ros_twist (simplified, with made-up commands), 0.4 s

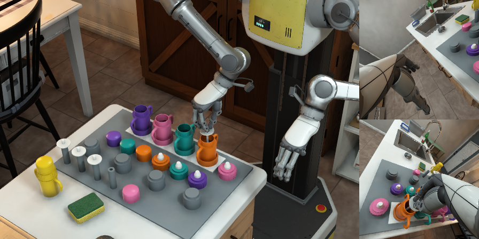R 540 28 156, 0 0 -100, 91 -42 0, 0, tips 17 42 134, 26 57 135, 7 59 135, -11 47 60. L 552 333 183, 0 0 -100, -100 -1 0, 104, tips 9 10 133, 25 -112 135, 7 -113 135, -11 -113 131. Base. Camera 1700 908 1366, -59 -51 -63, -63 77 -3

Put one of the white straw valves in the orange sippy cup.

right_twist: {linear: {x: -0.001, y: 0.000, z: -0.068}, angular: {x: 0.00, y: 0.00, z: 0.00}}
right_gripper: {position: 0.000}
right_thumb: {thumb_x: 0.000, thumb_y: -0.002, thumb_z: 0.002}
right_index: {index_x: 0.000, index_y: 0.000, index_z: 0.000}
right_middle: {middle_x: 0.000, middle_y: 0.000, middle_z: 0.000}
right_ring: {ring_x: 0.000, ring_y: 0.000, ring_z: 0.000}
left_twist: {linear: {x: 0.000, y: 0.000, z: 0.000}, angular: {x: 0.00, y: 0.00, z: 0.00}}
left_gripper: {position: 0.104}
left_thumb: {thumb_x: 0.000, thumb_y: 0.000, thumb_z: 0.000}
left_index: {index_x: 0.000, index_y: 0.000, index_z: 0.000}
left_middle: {middle_x: 0.000, middle_y: 0.000, middle_z: 0.000}
left_ring: {ring_x: 0.000, ring_y: 0.000, ring_z: 0.000}
cmd_vel: {linear: {x: 0.000, y: 0.000}, angular: {z: 0.000}}
